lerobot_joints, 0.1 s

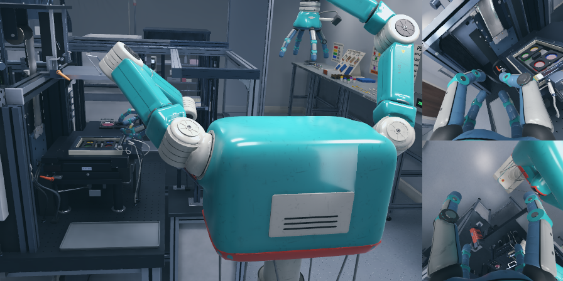R joints 141 51 -82 76 140 -116 -23, 330 -131 617, 0 0 -100, 0 100 0, 126, tips 0 -73 123, 72 0 123, 0 72 123, -72 0 123. L joints 118 58 -124 116 -109 115 69, 443 426 353, 16 94 -30, 98 -11 19, 36, tips 0 24 123, 25 0 123, 0 -25 123, -24 0 123. Torso joints 447. Base. Camera -838 364 740, 93 -17 -32, -17 -99 4
{"right_j1.pos": 141.4, "right_j2.pos": 51.5, "right_j3.pos": -81.7, "right_j4.pos": 76.2, "right_j5.pos": 139.8, "right_j6.pos": -115.6, "right_j7.pos": -23.5, "right_grip.pos": 100, "right_thumb_x.pos": 0.0, "right_thumb_y.pos": -72.5, "right_thumb_z.pos": 123.2, "right_index_x.pos": 72.4, "right_index_y.pos": 0.0, "right_index_z.pos": 123.3, "right_middle_x.pos": 0.0, "right_middle_y.pos": 72.4, "right_middle_z.pos": 123.3, "right_ring_x.pos": -72.4, "right_ring_y.pos": 0.0, "right_ring_z.pos": 123.3, "left_j1.pos": 118.4, "left_j2.pos": 58.5, "left_j3.pos": -123.6, "left_j4.pos": 116.1, "left_j5.pos": -108.6, "left_j6.pos": 115.1, "left_j7.pos": 69.3, "left_grip.pos": 28, "left_thumb_x.pos": 0.0, "left_thumb_y.pos": 24.4, "left_thumb_z.pos": 123.2, "left_index_x.pos": 24.8, "left_index_y.pos": 0.0, "left_index_z.pos": 123.1, "left_middle_x.pos": 0.0, "left_middle_y.pos": -24.6, "left_middle_z.pos": 123.0, "left_ring_x.pos": -24.5, "left_ring_y.pos": 0.0, "left_ring_z.pos": 123.0, "t1.pos": 447.0, "forward.pos": 0.0, "left.pos": 0.0, "turn_left.pos": 0.0}

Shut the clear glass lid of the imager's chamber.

{"right_j1.pos": 141.6, "right_j2.pos": 51.4, "right_j3.pos": -81.7, "right_j4.pos": 75.9, "right_j5.pos": 139.8, "right_j6.pos": -115.8, "right_j7.pos": -23.5, "right_grip.pos": 100, "right_thumb_x.pos": 0.0, "right_thumb_y.pos": -72.5, "right_thumb_z.pos": 123.2, "right_index_x.pos": 72.3, "right_index_y.pos": 0.0, "right_index_z.pos": 123.3, "right_middle_x.pos": 0.0, "right_middle_y.pos": 72.3, "right_middle_z.pos": 123.3, "right_ring_x.pos": -72.3, "right_ring_y.pos": 0.0, "right_ring_z.pos": 123.3, "left_j1.pos": 124.3, "left_j2.pos": 44.5, "left_j3.pos": -134.7, "left_j4.pos": 116.5, "left_j5.pos": -108.1, "left_j6.pos": 111.9, "left_j7.pos": 61.8, "left_grip.pos": 28, "left_thumb_x.pos": 0.0, "left_thumb_y.pos": 24.6, "left_thumb_z.pos": 123.3, "left_index_x.pos": 25.1, "left_index_y.pos": 0.0, "left_index_z.pos": 123.2, "left_middle_x.pos": 0.0, "left_middle_y.pos": -24.9, "left_middle_z.pos": 123.1, "left_ring_x.pos": -24.8, "left_ring_y.pos": 0.0, "left_ring_z.pos": 123.1, "t1.pos": 445.7, "forward.pos": 0.0, "left.pos": 0.0, "turn_left.pos": 0.0}
